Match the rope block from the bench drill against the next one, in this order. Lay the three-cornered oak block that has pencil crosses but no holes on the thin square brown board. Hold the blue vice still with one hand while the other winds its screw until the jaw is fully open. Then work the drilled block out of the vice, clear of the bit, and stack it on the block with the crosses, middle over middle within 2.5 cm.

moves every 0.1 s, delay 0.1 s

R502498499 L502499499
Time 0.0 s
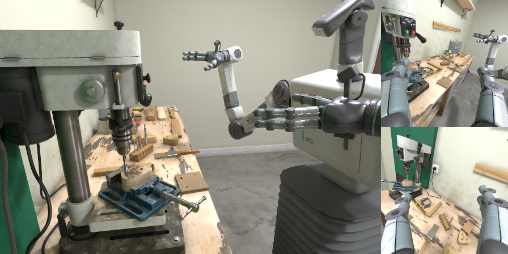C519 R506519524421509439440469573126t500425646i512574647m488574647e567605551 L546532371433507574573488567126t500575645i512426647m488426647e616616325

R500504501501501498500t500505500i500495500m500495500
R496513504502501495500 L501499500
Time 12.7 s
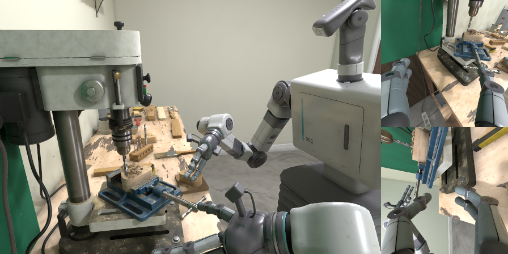C519 R499594413450534420494590542044t500468646i512529647m488528647e582631513 L496579336417534544547500588126t500575645i512426647m488426647e617616325

R497497473477509494500t500502500i500500499m500500499e532512463
R496496473479509494500
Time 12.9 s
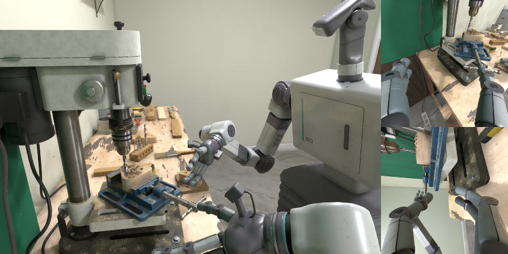C519 R498593409447525419499595530042t500469645i512529647m488528647e586632510 L496579336417534544547500588126t500575645i512426647m488426647e617617325

R494498476485506496500i500501500m500501500
R492499481493503498500
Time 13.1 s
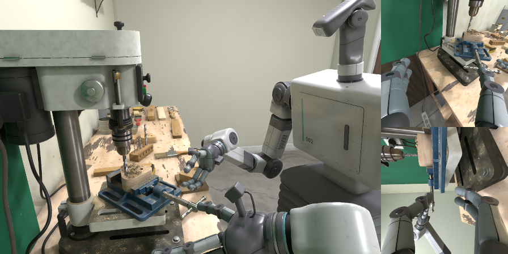C519 R497592403442515420505599515041t500470645i512528646m488528646e592634502 L496579336417534544547500588126t500575645i512426647m488426647e617617325

R494500490
hold
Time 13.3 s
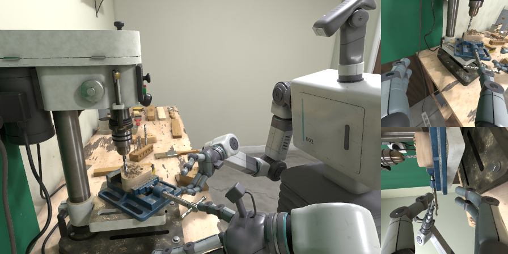C519 R495592398440511421507599509041t500470645i512529646m488528646e592634496 L496579336417534544547500588126t500575645i512426647m488426647e617617325

hold
R501498501
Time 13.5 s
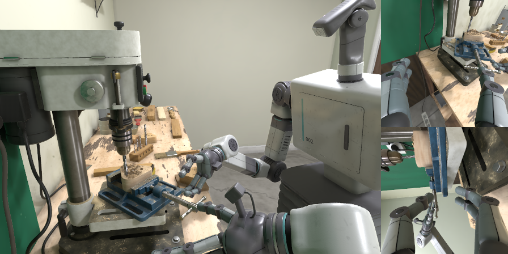C519 R495592397440511421507599509041t500470645i512529646m488528646e592634496 L496579336417534544547500588126t500575645i512426647m488426647e617617325

Rt500503500i500498500m500498500
R497499497t500505500i500496500m500496500 L500499502
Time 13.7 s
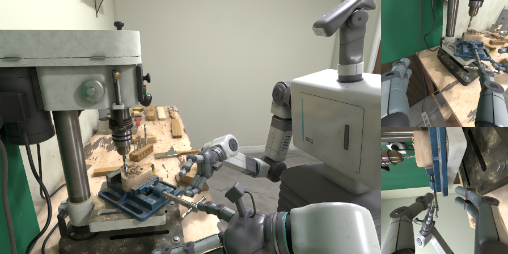C519 R495592397440511421506599509041t500470645i512529646m488528646e592634496 L497579336417534544547500588126t500575645i512426647m488426647e617617325

R494500493t500505500 L499499503
R492500490t500505500i500496500m500496500 L497498503
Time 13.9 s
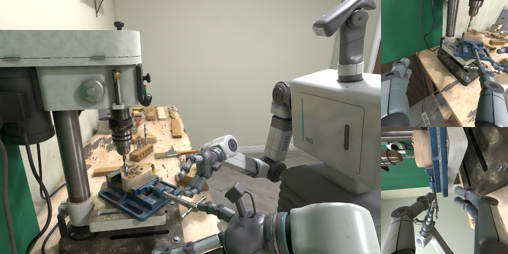C519 R494592396440511421507599509036t500473645i512526646m488526646e591634495 L496579336417534544547500588126t500575645i512426647m488426647e617617325

R492500489t500505500i500496500m500496500 L497498503
R492500489t500505500i500496500m500496500 L496498505
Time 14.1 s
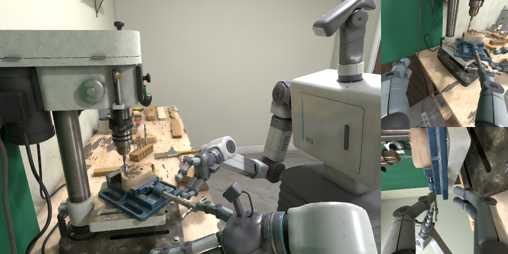C519 R491593393440511421507599509030t500477645i512524646m488523646e589634492 L495579337417534544547500588126t500575645i512426647m488426647e617616325

R493499491t500505500i500496500m500496500 L495498506
Rt500505500i500496500m500496500 L494497506
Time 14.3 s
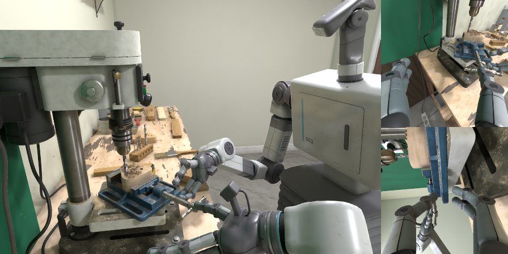C519 R490593391440511421507599509026t500479645i512522646m488522646e588634492 L494579337417534544547500588126t500575645i512426647m488426647e616616325

R499499499t500505500i500496500m500496500 L494498506
R501499501t500505500i500496500m500496500 L493498507
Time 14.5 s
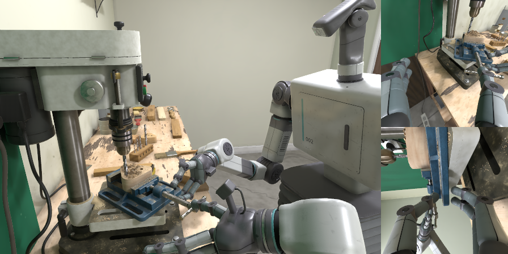C519 R489593390440511421506599509021t500482645i512520646m488520646e587633490 L493579338417534544547500588126t500575645i512426647m488426647e615616325

Rt500505500i500496500m500496500 L493498507
Rt500505500i500496500m500496500 L493498506
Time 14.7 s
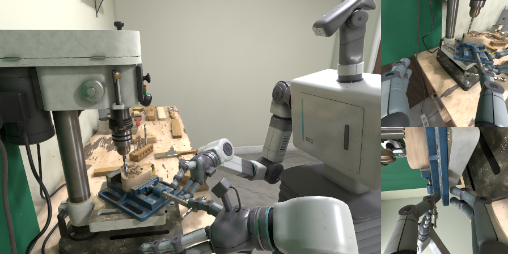C519 R489593390440511421506599509014t500485645i512517646m488517646e587633490 L491579340417534544547500588126t500575645i512426647m488426647e613616326

Rt500505500i500496500m500496500 L494499505e492500505
Rt500505500i500496500m500496500 L496500502
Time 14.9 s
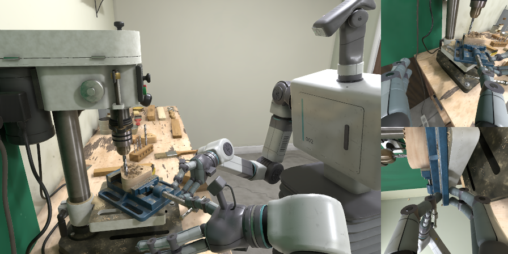C519 R489593390440511421506599509011t500487645i512516646m488515646e587633490 L490579340417534544547500588126t500575645i512426647m488426647e612616326

Rt500501500i500496500m500496500 L497501500
Rt500499499i500496500m500501500
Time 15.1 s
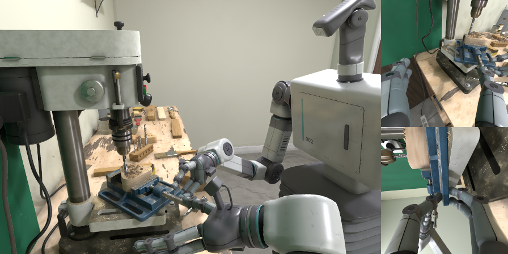C519 R489593390440511421506599509008t500489646i512513646m488514647e587633490 L489579340417534544547500588126t500575645i512426647m488426647e611616327

Ri500496501 L499500500
Ri500496501 L499502498
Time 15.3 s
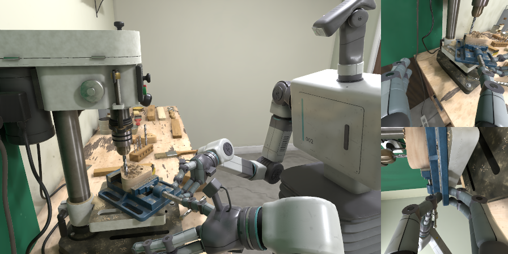C519 R489593390440511421507599509008t500488646i512512646m488514647e587633490 L488579340417534544547500588126t500575645i512426647m488426647e611616327

Ri500495500 L498506497
Rt500504499i500496498m500496499 L498511497
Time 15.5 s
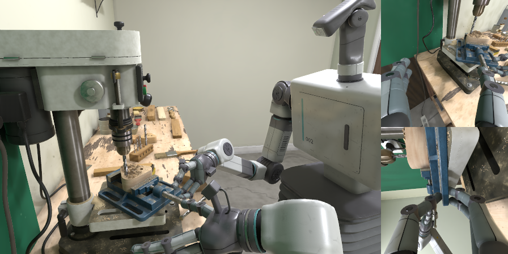C519 R489593390440511421507599509008t500487645i512510648m488515646e587633490 L488581339417534544547500588126t500575645i512426647m488426647e611616327

Rt500512495i500490495m500490497 L498514498
Rt500512495 L500515500
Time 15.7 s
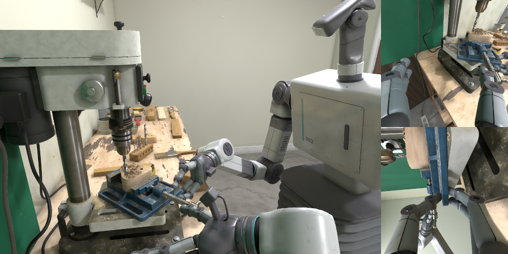C519 R489593391440511421507599509005t500489645i512509647m488513646e587633490 L487583339417533545547500588126t500576645i512426647m488426647e612616328

Rt500512494i500489495m500490496 L501518501
Rt500512495i500489495m500490496 L501515501
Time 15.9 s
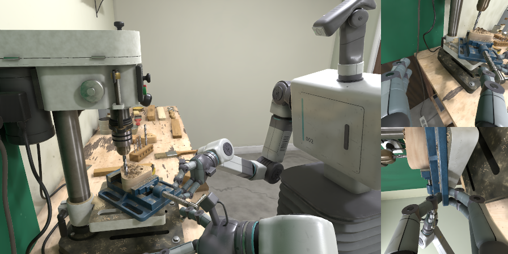C519 R489593391440511421507599509003t500490644i512509646m488513646e587633490 L487586339417533545547498588126t500576645i512426647m488426647e613617328

Rt500513494i500488495m500489496
Rm500489496
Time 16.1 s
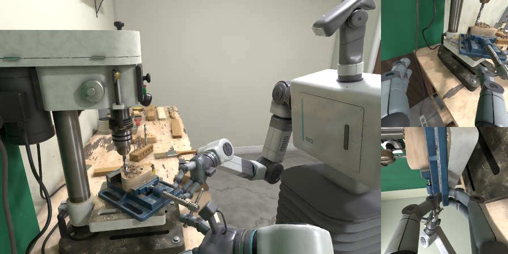C519 R489593390440511421507599509002t500491644i512508646m488512646e587633490 L487588339417534544547499588126t500575646i512426647m488426647e614618329

Rt500514493m500488495
Ri500487494
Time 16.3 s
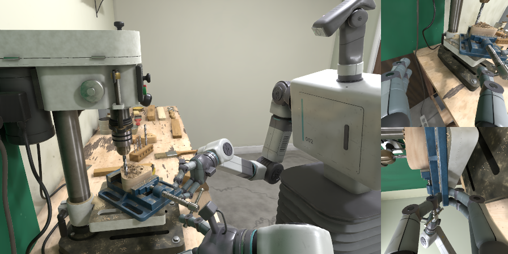C519 R489593391440511421507599509002t500491644i512508646m488512646e587633490 L487588339417534544547499588126t500574646i512426647m488426647e614618329

Rt500515493m500487495
Rt500516492i500486493m500486494
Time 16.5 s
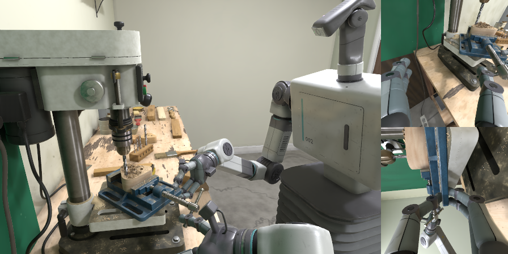C519 R489593391440511421507599509002t500491644i512508646m488512646e587633490 L487588339417534544547500588126t500574646i512426647m488426647e614618329

hold
Rt500517491i500485493m500485493
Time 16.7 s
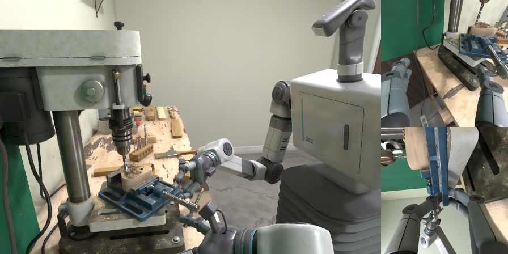C519 R489593391440511421507599509002t500491644i512508646m488512646e587633490 L487588339417534544547500588126t500574646i512426647m488426647e614618329

hold
Rt500519490i500484493m500484493 Lt500502499
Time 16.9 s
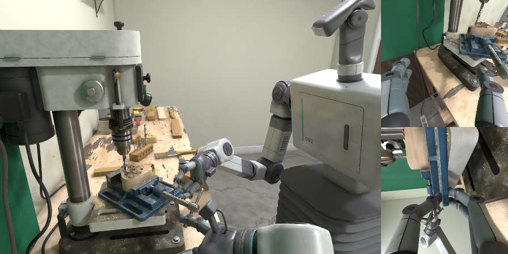C519 R489593391440511421507599509002t500491644i512508646m488512646e587633490 L487588339417534544547500588126t500574646i512426647m488426647e614618329

hold
Rt500520489i500483492m500483492
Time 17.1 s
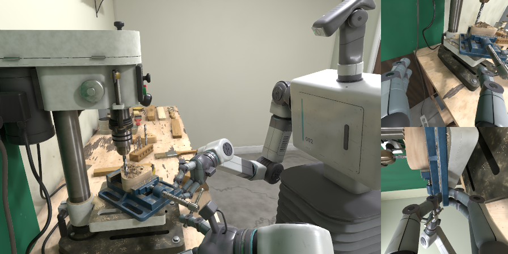C519 R489593391440511421507599509001t500491644i512508646m488512646e587633490 L487588339417534544547500588126t500575646i512426647m488426647e614618329

hold
Rt500521488i500482491m500481491
